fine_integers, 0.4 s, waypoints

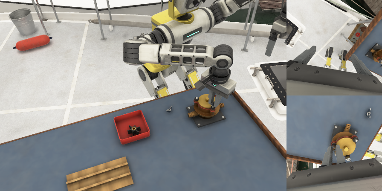R 466 -209 954, 0 0 -100, -98 -19 0, 13. L 459 132 1041, 0 0 -100, 0 -100 0, 110. Base. Camera 857 -721 1642, -61 34 -72, 55 83 -8
46610,-20948,95429,-24204,20018,30,1276,45891,13152,104117,-31415,-10,-8,11000,0,0,0

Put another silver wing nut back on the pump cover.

46618,-20932,94449,-24068,20174,29,0,45893,13151,104112,-31416,-10,-6,11000,-7,0,0
